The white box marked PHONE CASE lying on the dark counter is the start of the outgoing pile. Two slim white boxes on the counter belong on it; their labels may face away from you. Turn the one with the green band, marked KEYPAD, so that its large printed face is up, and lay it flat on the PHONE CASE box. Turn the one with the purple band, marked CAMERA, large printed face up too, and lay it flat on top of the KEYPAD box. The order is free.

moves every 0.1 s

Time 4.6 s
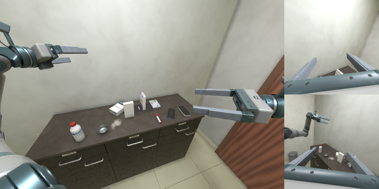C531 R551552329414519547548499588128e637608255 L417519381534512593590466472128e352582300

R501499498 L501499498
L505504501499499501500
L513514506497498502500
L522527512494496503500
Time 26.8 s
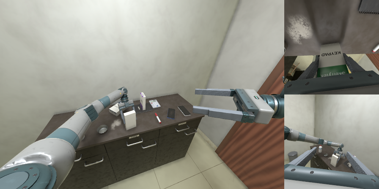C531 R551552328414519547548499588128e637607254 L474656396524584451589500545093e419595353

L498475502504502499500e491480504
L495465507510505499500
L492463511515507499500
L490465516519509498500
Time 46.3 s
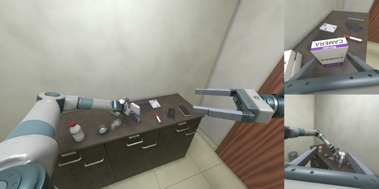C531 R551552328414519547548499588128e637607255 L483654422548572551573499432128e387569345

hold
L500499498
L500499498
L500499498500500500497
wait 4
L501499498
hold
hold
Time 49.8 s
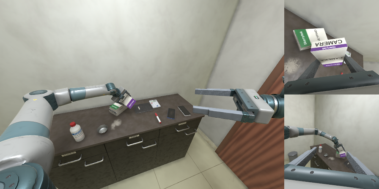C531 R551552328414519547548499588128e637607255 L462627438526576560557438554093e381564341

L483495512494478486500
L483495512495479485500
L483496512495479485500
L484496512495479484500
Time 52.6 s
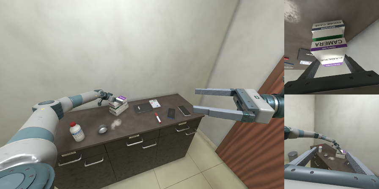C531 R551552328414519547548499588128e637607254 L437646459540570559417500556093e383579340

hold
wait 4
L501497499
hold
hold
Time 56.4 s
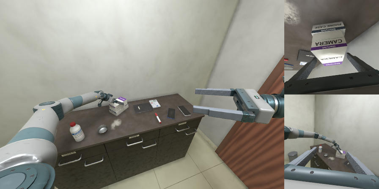C531 R551552328414519547548499588128e637607254 L437647458540570559417500556128e383579339

L489450481
L488445480
L488445480
L490450481
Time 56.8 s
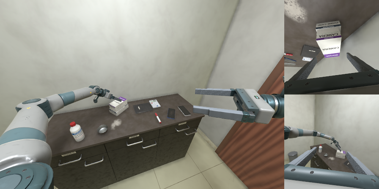C531 R551552328414519547548499588128e637607255 L433631453540569560417500556128e375572334

L491456483
L493463486
L494471489
L497481492
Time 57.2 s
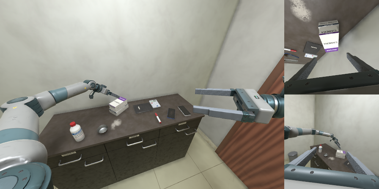C531 R551552328414519547548499588128e637607255 L430619449540570560417500556128e370567330

hold
hold
hold
hold
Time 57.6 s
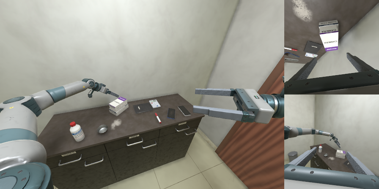C531 R551552328414519547548499588128e637607255 L430617448540570559417500556128e369566329

hold
hold
hold
hold
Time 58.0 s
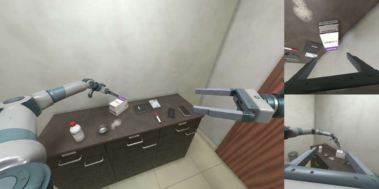C531 R551552328414519547548499588128e637607255 L430617448540570560417500556128e369566329

hold
hold
hold
hold
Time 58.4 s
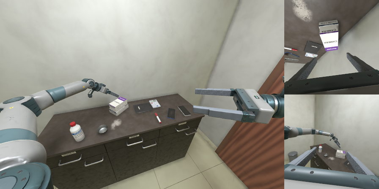C531 R551552328414519547548499588128e637607255 L430617448540570560417500556128e369566329

done
